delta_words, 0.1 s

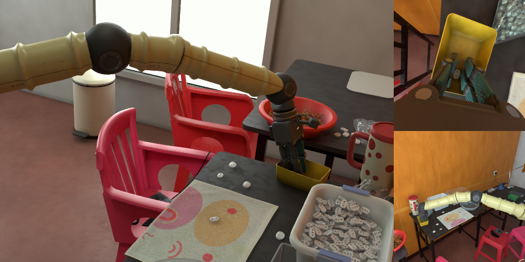R 328 728 1237, 29 94 -20, -56 0 -83, 19. Camera 764, 3 45 89, 100 -7 0

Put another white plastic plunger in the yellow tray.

R left 3 up 33 near 4 tipaway 0
